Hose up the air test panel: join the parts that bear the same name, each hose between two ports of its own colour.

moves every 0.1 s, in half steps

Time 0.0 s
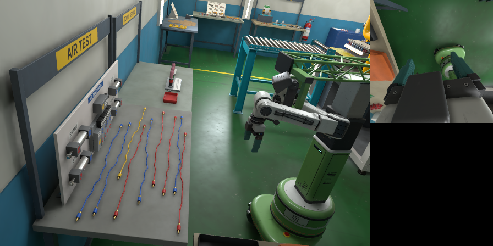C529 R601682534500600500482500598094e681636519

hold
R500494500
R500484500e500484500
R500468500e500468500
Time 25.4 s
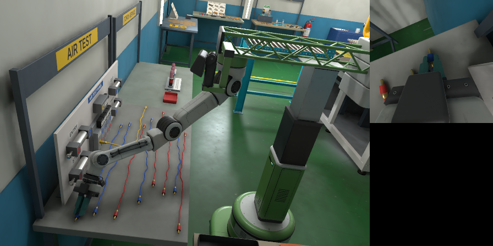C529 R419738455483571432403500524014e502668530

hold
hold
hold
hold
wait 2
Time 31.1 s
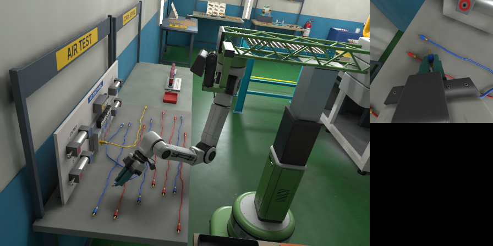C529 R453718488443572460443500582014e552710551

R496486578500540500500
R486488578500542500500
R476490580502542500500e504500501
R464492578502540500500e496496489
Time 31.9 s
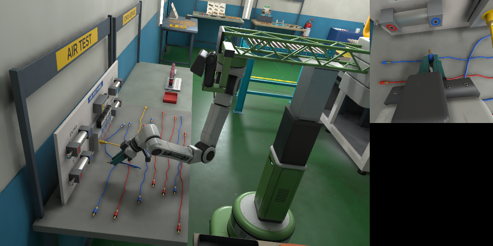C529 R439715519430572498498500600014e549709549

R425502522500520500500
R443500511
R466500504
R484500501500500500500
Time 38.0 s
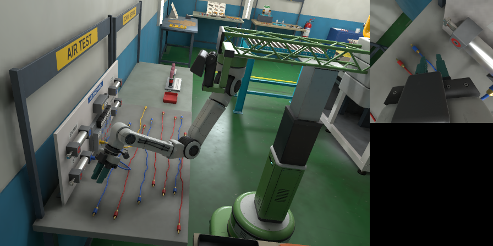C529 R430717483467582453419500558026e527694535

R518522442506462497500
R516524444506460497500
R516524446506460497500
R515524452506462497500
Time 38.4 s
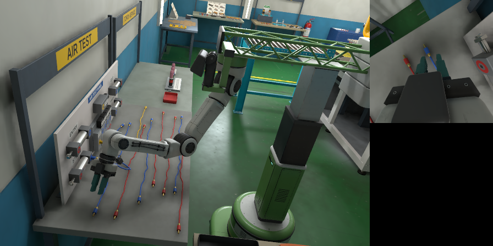C529 R434722471483584449406501533026e522688531

R513526463506464499500
R509524474504468499500
R507524482504474499500
R504520491502482500500
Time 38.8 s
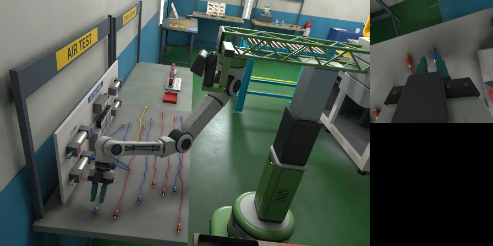C529 R436727465496586450401501510026e516682529

R503516495502488500500
R502510498
hold
hold
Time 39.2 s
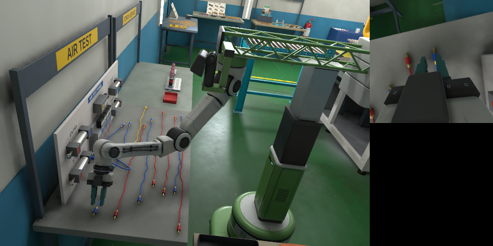C529 R436730464498587450400501505026e514680529

hold
R496508501
R492518500498498502500
R490530500
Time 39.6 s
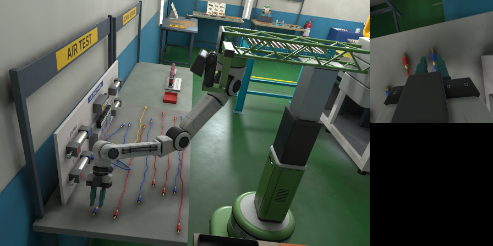C529 R435732464498587450400500504026e514680529

R492538500
R496532501
R498520500
hold
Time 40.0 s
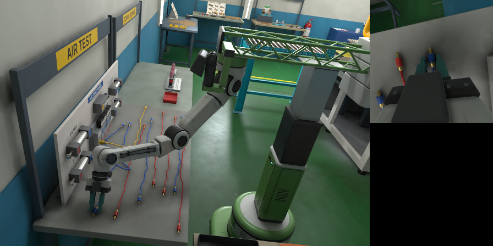C529 R434738464498586450400500504026e512678529

hold
hold
R500500500500500500474
hold
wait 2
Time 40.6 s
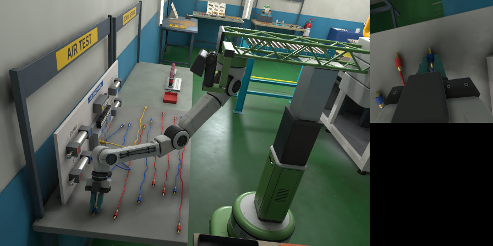C529 R434738464498586450400500504015e512678529

hold
hold
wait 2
R502494500
R502484502
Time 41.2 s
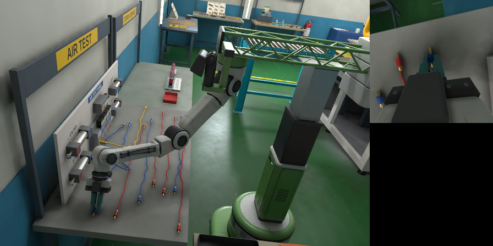C529 R434738463498586450400500504014e512678529

R499462504500506500500
R498444509500514500500
R497438517500524500500
R497438527500534500500
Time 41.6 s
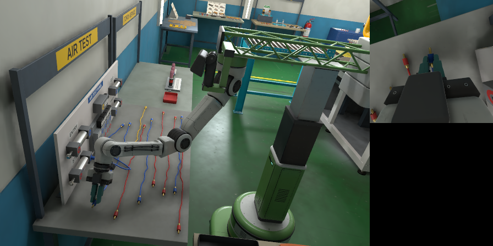C529 R434727466491586450401500517014e515682529

R493442538500538500500
R494444546500538500500e528522499
R494448552500538498500
R496450554502538498500
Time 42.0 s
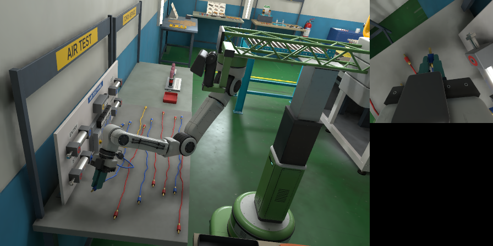C529 R433715476478586455410500543014e522687530

R495450558502538500500
R495450558500538500500
R495454558500538500500
R495456558502538500500
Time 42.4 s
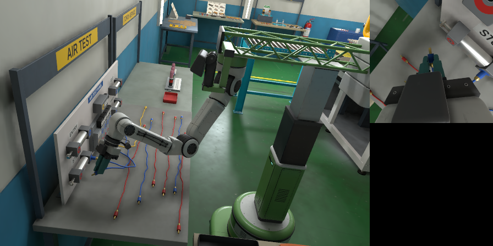C529 R432705489467586462425500567014e525690531

R495456558502538500500
R495456558500538500500
R497458558500538500500
R497460560502538500500
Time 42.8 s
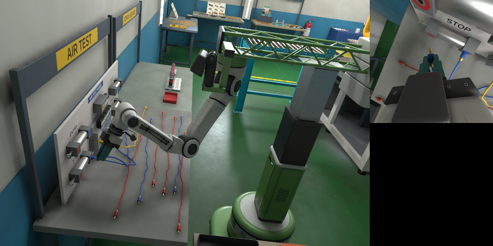C529 R431696501458587473447500585014e525690531

R497462560502540500500
R495464560500540500500
R497464558500538500500
R496464556500538500500
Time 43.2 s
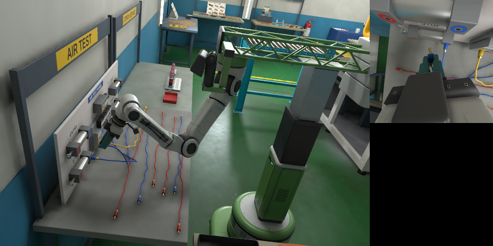C529 R430689513452587486472500596014e524689530

R499466549502538500500
R498468541502538500500e491482483
R495470529500532500500
R492472520500524500500
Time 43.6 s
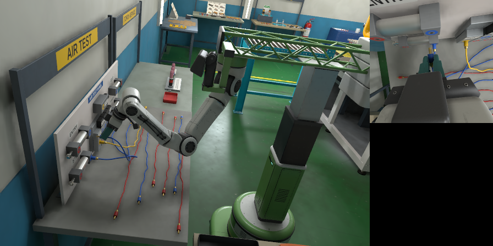C529 R429682521450587498497500600014e522686528

R486482513500514500500
R482492503500506500500
R486498501
R492498500
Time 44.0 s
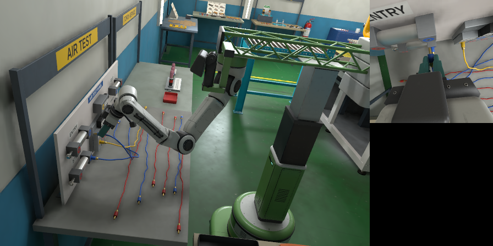C529 R426681522450587501502500600014e519683527

hold
R500500500
hold
hold
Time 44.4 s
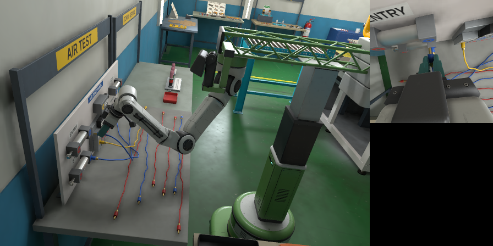C529 R426681522450587501502500600014e519683527

hold
R488498502
R478496502500502498500
R476498502
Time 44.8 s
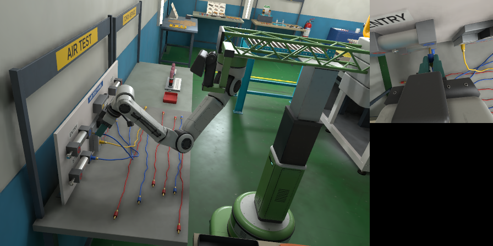C529 R423680522451587501502500600014e518682527

R482498501
R486498501
R488498500
hold
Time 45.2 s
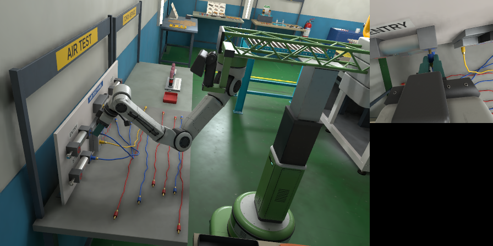C529 R420680522451587501502500600014e515680527

R496500501
R498500500500500502500
hold
hold
R490500500
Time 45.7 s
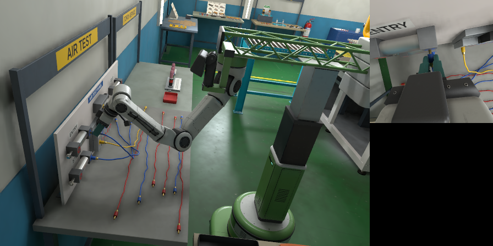C529 R420680522451587501502500600014e515680527

R482500501
R472500501
R470500502500502502500
R468500502
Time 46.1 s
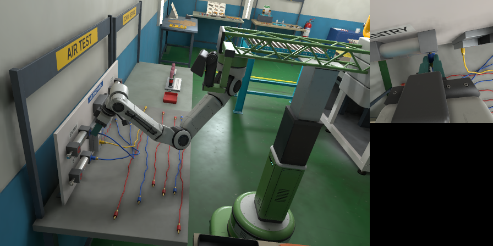C529 R419680522453588502503499600014e513677527

R465500500
R474500501
R476500500
R486500501
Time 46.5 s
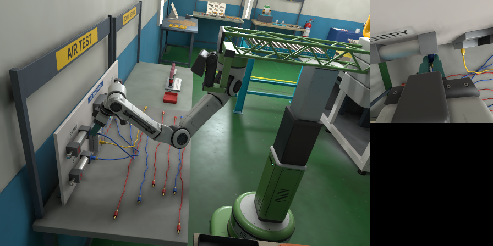C529 R417680522455589502503499600014e512676527

R496500501
R502500500
R504500501
R504500501
